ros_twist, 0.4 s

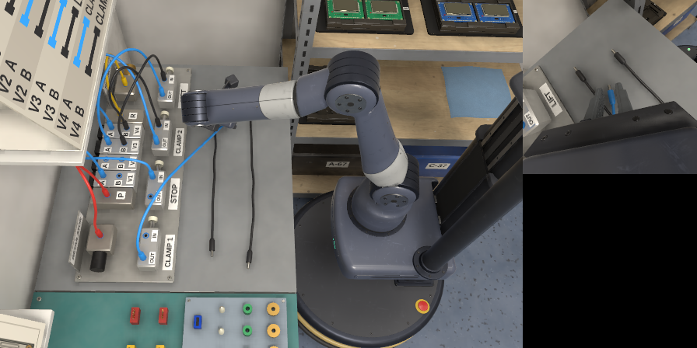R 471 -192 47, -24 -53 -81, -91 41 0, 23. Base. Camera 426 545 1073, -4 -48 -88, -100 1 4

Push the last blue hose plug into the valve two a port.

twist: {linear: {x: 0.012, y: 0.003, z: -0.024}, angular: {x: -0.02, y: 0.00, z: 0.02}}
gripper: {position: 0.023}
cmd_vel: {linear: {x: 0.000, y: 0.000}, angular: {z: 0.000}}
